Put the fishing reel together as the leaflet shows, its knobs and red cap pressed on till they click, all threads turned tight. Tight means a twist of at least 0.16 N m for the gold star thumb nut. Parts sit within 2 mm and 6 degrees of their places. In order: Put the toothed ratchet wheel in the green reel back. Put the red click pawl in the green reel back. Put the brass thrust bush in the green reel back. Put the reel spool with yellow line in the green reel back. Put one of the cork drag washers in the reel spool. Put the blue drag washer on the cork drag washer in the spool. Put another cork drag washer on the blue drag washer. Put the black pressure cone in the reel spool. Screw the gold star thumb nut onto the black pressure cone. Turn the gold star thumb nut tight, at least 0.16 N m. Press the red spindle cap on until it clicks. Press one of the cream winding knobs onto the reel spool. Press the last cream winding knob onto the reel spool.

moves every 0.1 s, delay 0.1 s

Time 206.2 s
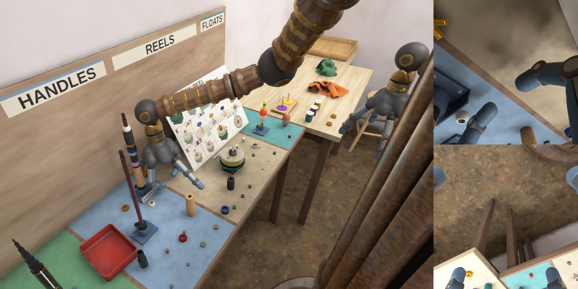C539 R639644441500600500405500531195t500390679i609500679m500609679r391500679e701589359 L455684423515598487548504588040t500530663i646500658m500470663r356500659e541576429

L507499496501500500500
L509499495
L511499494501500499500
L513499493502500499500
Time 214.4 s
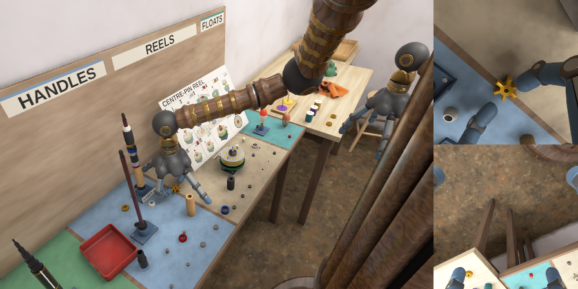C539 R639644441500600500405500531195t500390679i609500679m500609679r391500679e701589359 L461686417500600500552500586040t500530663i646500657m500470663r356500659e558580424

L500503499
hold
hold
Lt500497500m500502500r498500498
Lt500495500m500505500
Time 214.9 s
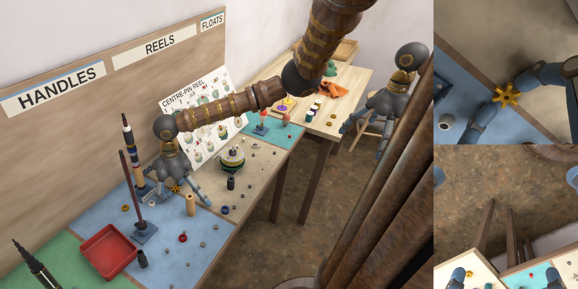C539 R639644441500600500405500531195t500390679i609500679m500609679r391500679e701589359 L461690418500600500551500586040t500530663i646500657m500470663r356500659e557581423

Lt500495500
Lt500495500m500505500
Lt500496500m500505500
L501499499t500495500m500505500
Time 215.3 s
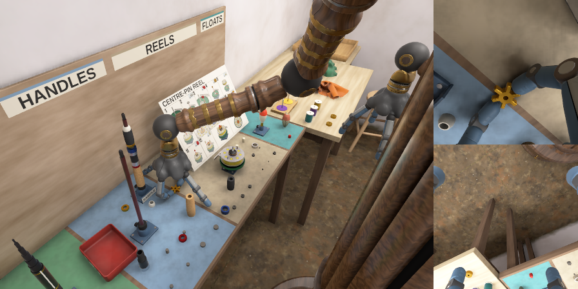C539 R639644441500600500405500531195t500390679i609500679m500609679r391500679e701589359 L461690418500600500551500586030t500524663i646500657m500475663r357500660e557581423

Lt500500499m500501499
Lt500498498i496500503m500504497r500500499
Lt500497496i493500506m500507494r504500503
Lt500496497i492500506r507500506
Lt500495497i492500506m500507496r507500505
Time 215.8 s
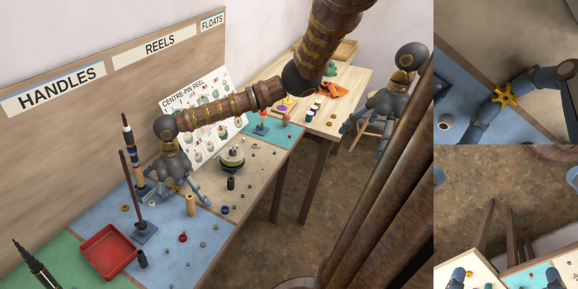C539 R639644441500600500405500531195t500390679i609500679m500609679r391500679e701589359 L461690418500600500551500586026t500523662i643500660m500477662r361500663e557581423

Li492500506r505500504
Li492500505r506500504
Li492500505r507500505
Li492500505r506500504
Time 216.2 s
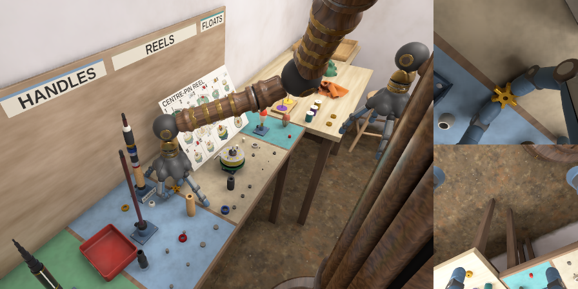C539 R639644441500600500405500531195t500390679i609500679m500609679r391500679e701589359 L461690417500600500551500586025t500522662i635500666m500477662r365500667e557581423

Li492500505r506500504
L501497499
L501493499i492500505
L500488499i492500505r505500503
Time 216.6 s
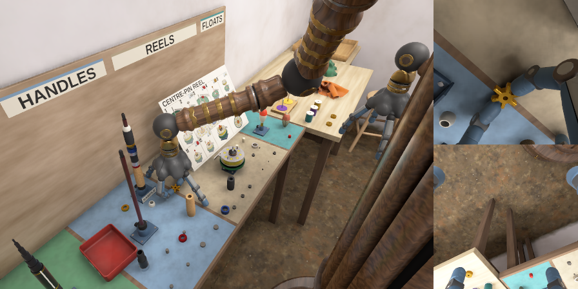C539 R639644441500600500405500531195t500390679i609500679m500609679r391500679e701589359 L461689417500600500551500586025t500522662i630500669m500477662r369500669e557580423

L500481499i492500504r504500502
L501473499i492500504
L502467500i493500504r504500502
L505460501500497500500r505500502e510485517
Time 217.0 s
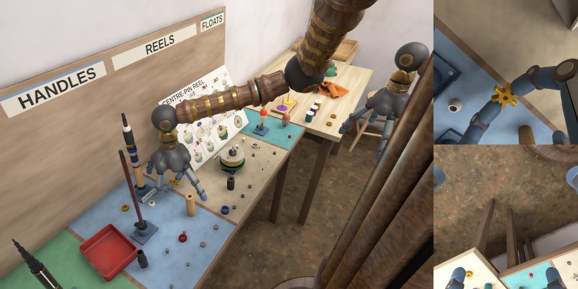C539 R639644441500600500405500531195t500390679i609500679m500609679r391500679e701589359 L461679417500600500551500586025t500522662i619500675m500477662r375500673e560579425

L511458502500492500500
L524468506500482500500r505500502
L536481510500474499500r505500502
L542491512499470499500
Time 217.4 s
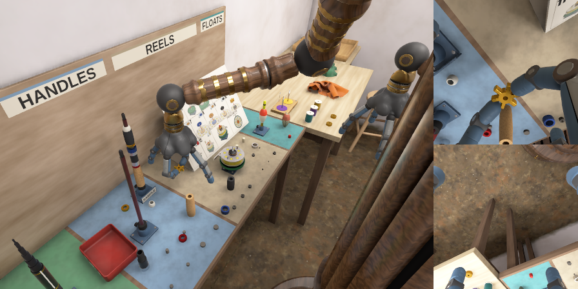C539 R639644441500600500405500531195t500390679i609500679m500609679r391500679e701589359 L468664420499600501534499594025t500522662i616500677m500477662r381500675e567571434

L542495514499469499500
L539491518499468499500
L535484522499468500500
L534482525500469500500
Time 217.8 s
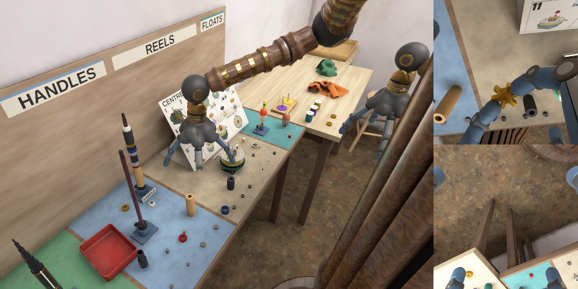C539 R639644441500600500405500531195t500390679i609500679m500609679r391500679e701589359 L486661427500600500487500599025t500522662i616500677m500477662r384500677e578554445

L535484526500469499500
L535488526499469499500
L536492525499469500500
L537495525500469500500e515458510
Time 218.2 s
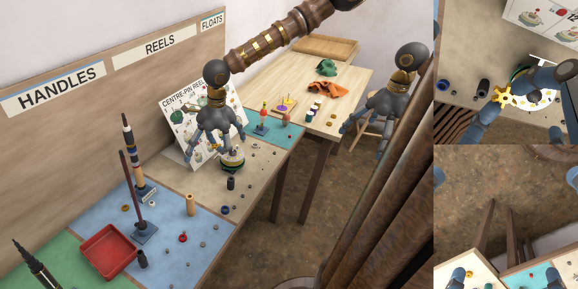C539 R639644441500600500405500531195t500390679i609500679m500609679r391500679e701589359 L500655439500600500443500582025t500522662i616500677m500477662r384500677e586533455

L535498524500471499500e521475500
L525505516500479499500e517491496
L514510508500489500500e506501497
L505507502500496500500
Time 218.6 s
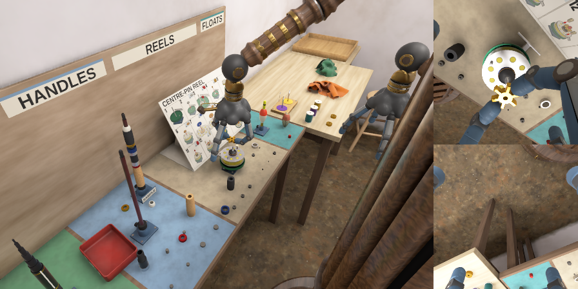C539 R639644441500600500405500531195t500390679i609500679m500609679r391500679e701589359 L513656448500600500417500556025t500522662i616500677m500477662r384500677e594521456

L501502500
hold
hold
L500506498
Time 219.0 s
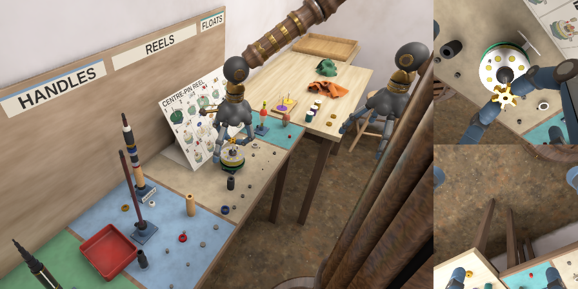C539 R639644441500600500405500531195t500390679i609500679m500609679r391500679e701589359 L514657448500600500416500554025t500522662i616500677m500477662r384500677e594521456

L500513498500499500500
L500512499
L500507500
L500504499
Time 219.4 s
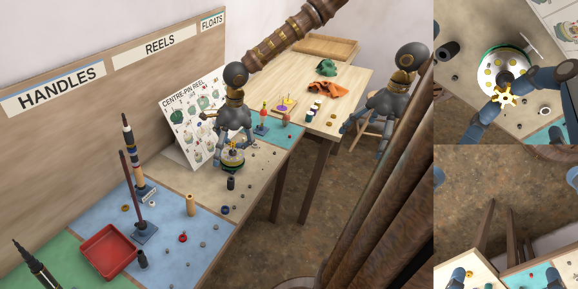C539 R639644441500600500405500531195t500390679i609500679m500609679r391500679e701589359 L514662448500600500415500553025t500522662i616500677m500477662r384500677e593524456

L500505498
L501507499
L501510499
L500508499
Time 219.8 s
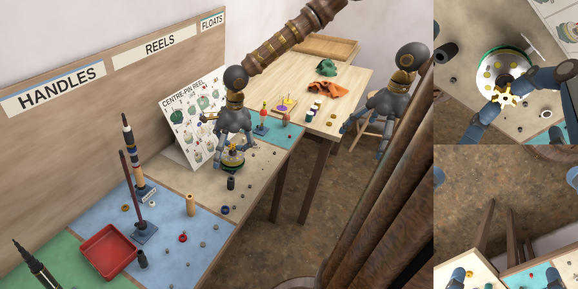C539 R639644441500600500405500531195t500390679i609500679m500609679r391500679e701589359 L514664448500600500415500553025t500522662i616500677m500477662r384500677e592526455

L500504499
L500501499
hold
hold
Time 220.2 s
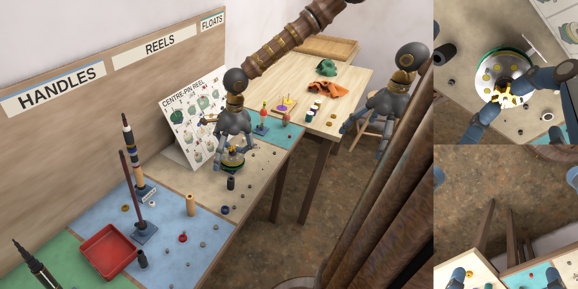C539 R639644441500600500405500531195t500390679i609500679m500609679r391500679e701589359 L514667448500600500416500553025t500522662i616500677m500477662r384500677e592528455

hold
L499501499501514500500t500494496i501500499m500511493r499500500
L499501499501530500500t500493495m500513492
L500500499500543500500i500500499r501500500
L500500499500552501500
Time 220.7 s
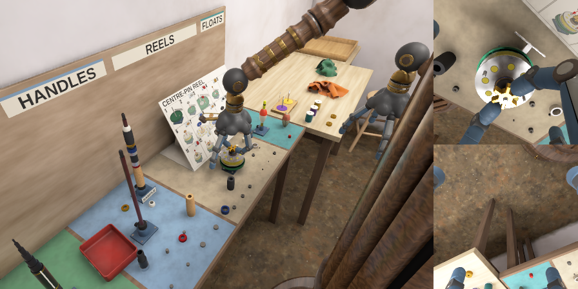C539 R639644441500600500405500531195t500390679i609500679m500609679r391500679e701589359 L514667448500600500429500570025t500522662i616500677m499477662r383500676e595532451

L499501499501556501500t500492495m501513492
L499501499501556500500
L499501499500556500500
L499501499500556500500
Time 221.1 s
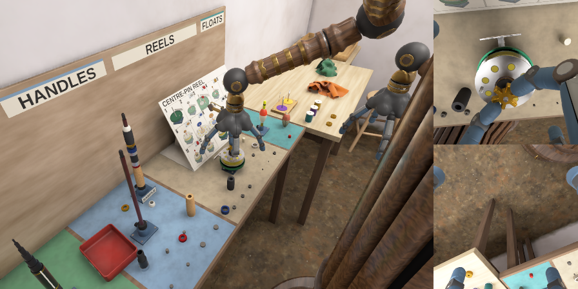C539 R639644441500600500405500531195t500390679i609500679m500609679r391500679e701589359 L514667448500600500491500600025t500522662i615500677m499477662r385500677e605548437

L499501498501556500500
L499501498501556500500
L499501499500556500500
L499501499500556500500
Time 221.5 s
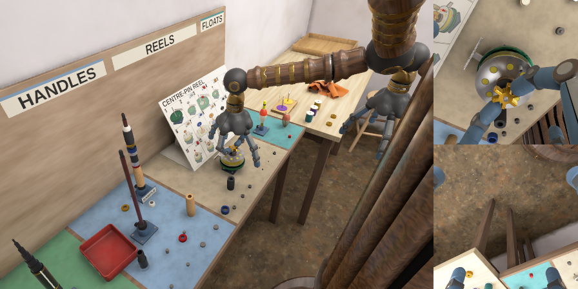C539 R639644441500600500405500531195t500390679i609500679m500609679r391500679e701589359 L514667448500600500576500565025t500522662i616500676m499477662r385500677e608565418

L498501498500556500500
L498501498500556500500e480537452
L498501499500556499500
L498501499500557499500
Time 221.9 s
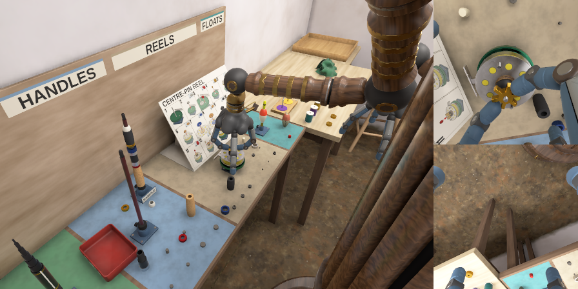C539 R639644441500600500405500531195t500390679i609500679m500609679r391500679e701589359 L514667448499600500599501486025t500522662i616500676m499477662r385500677e604580397

L498501499501557500500
L498501499501556500500
L498501499500556500500
L498501499500556500500e465517468
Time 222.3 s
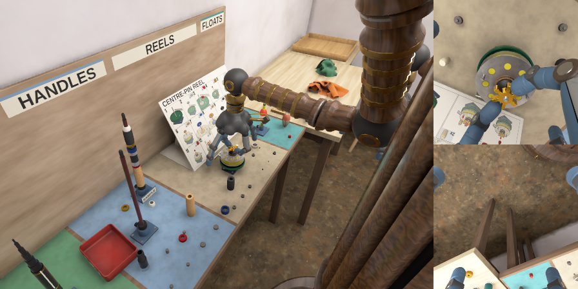C539 R639644441500600500405500531195t500390679i609500679m500609679r391500679e701589359 L514667448500600500554500416025t500522662i616500676m500478662r385500677e592592379

L498501499500556500500
L498501499500556500500
L498501499500555500500
L498501499500554500500e476507486
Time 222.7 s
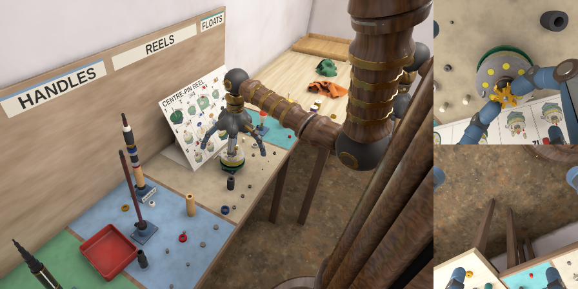C539 R639644441500600500405500531195t500390679i609500679m500609679r391500679e701589359 L514667448499600500473500404025t500522662i616500676m500477662r385500677e580598367

L498501499500552500500
L498501499500550500500
L498501499500536500500
L499501499500515500500
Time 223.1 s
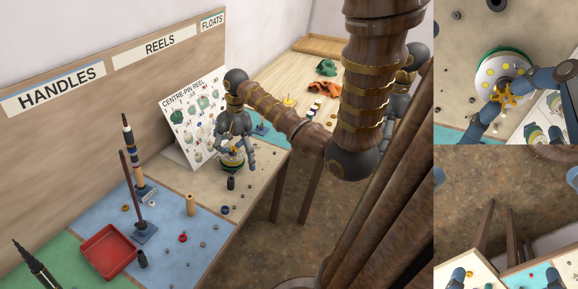C539 R639644441500600500405500531195t500390679i609500679m500609679r391500679e701589359 L514667448500600501413500452025t500522662i616500676m500477662r385500677e573600362

L499501499500503500500
hold
Lt500493496i500500501m501512493
L499500499t500497498m501506497
L499498499t500501500i499500500m500501500
L499495499i499500500m500499500e500500503
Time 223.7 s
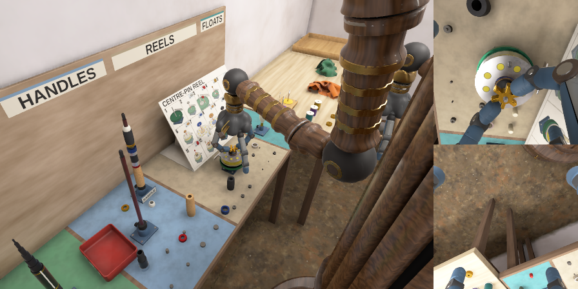C539 R639644441500600500405500531195t500390679i609500679m500609679r391500679e701589359 L514667448500600501407500464025t500522662i616500677m500477662r385500677e572600361

L499493499t500502500i500500499m500498500e502499505
L500493499500489500500t500503500m500498499e504498506
L500494499500475500500i503500499r498500499
L500496499500462500500m499499499
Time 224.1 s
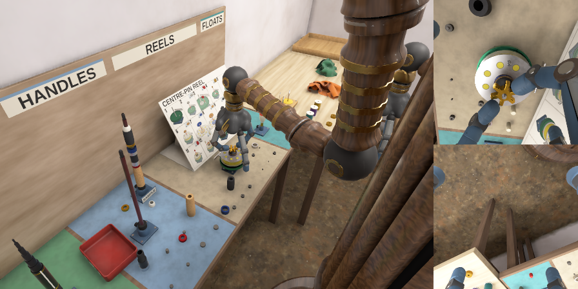C539 R639644441500600500405500531195t500390679i609500679m500609679r391500679e701589359 L514665448500600500409500458030t500524662i615500677m501475663r385500677e573599363

L500498500500451500500m498500499
L501500500500446500500t500501500i514500493r487500493e519494516
L501500499500444500500i519500489r484500491
L500499498500443500500i519500488m500500501r479500487
